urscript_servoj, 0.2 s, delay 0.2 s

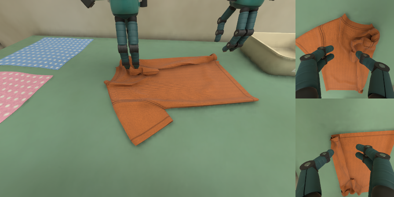R joints 87 53 -84 72 -85 77 31, 564 -254 93, 1 0 -100, -100 -8 -1, 55, tips 0 -36 145, 12 35 146, -12 35 147. L joints 99 38 -94 91 -83 70 75, 462 43 95, 0 0 -100, 100 7 0, 55, tips 0 37 146, 12 -35 147, -12 -35 147. Torso joints 482. Base. Head 0 49. Camera 186 0 235, 66 0 -75, 0 -100 0
servoj([1.5167, 0.9301, -1.4576, 1.2524, -1.4857, 1.3384, 0.5479]) # right
rq_move(145) # right
set_thumb([0.000, -0.036, 0.145]) # right
set_index([0.012, 0.035, 0.146]) # right
set_middle([-0.012, 0.035, 0.147]) # right
servoj([1.7322, 0.6563, -1.6322, 1.5836, -1.4567, 1.2303, 1.3169]) # left
rq_move(144) # left
set_thumb([0.000, 0.037, 0.146]) # left
set_index([0.012, -0.035, 0.147]) # left
set_middle([-0.012, -0.035, 0.147]) # left
set_torso([0.482])
set_base([0.000, 0.000, 0.0000])
set_head([0.0013, 0.8511])

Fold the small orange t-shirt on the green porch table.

servoj([1.5068, 0.8972, -1.4576, 1.1797, -1.4848, 1.3328, 0.5053]) # right
rq_move(219) # right
set_thumb([0.000, -0.017, 0.146]) # right
set_index([0.012, 0.015, 0.147]) # right
set_middle([-0.012, 0.015, 0.147]) # right
servoj([1.7138, 0.6405, -1.6358, 1.5310, -1.4597, 1.2244, 1.2778]) # left
rq_move(199) # left
set_thumb([0.000, 0.024, 0.145]) # left
set_index([0.012, -0.023, 0.146]) # left
set_middle([-0.012, -0.023, 0.146]) # left
